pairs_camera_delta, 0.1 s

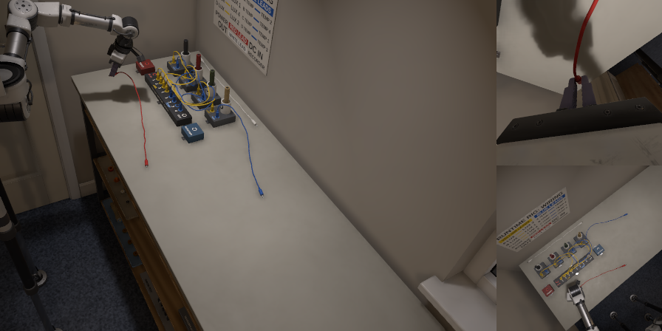R -548 -380 1877, -46 61 64, -10 69 -72, 11. Base. Camera 2047, 10 -72 -69

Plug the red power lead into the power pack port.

position x=+4 y=-17 z=+13 rotation rx=+0.5 ry=+0.8 rz=-9.4 grip=-10
